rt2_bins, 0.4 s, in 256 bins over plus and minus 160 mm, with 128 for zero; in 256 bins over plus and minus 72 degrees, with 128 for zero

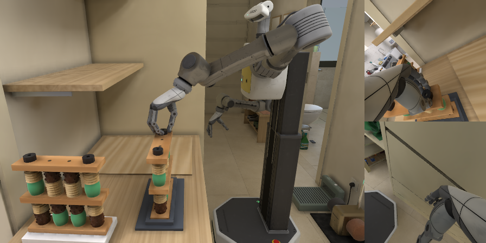R 222 -246 792, -38 0 -93, 93 2 -38, 104, tips 9 -10 133, 25 112 135, 7 113 135, -11 113 131. L 525 575 1115, -1 0 -100, -95 -30 1, 19, tips 16 -33 134, 26 -68 136, 6 -69 135, -11 -63 131. Base. Camera 446 1361 1400, 2 -95 -31, -100 -2 -1

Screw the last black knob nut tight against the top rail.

0 128 128 128 128 128 128 0 128 128 128 128 128 128 128 128 128 128 128 128 128 129 128 128 128 81 246 128 129 129 128 128 128 128 128 128 128 128 128 128 128 128
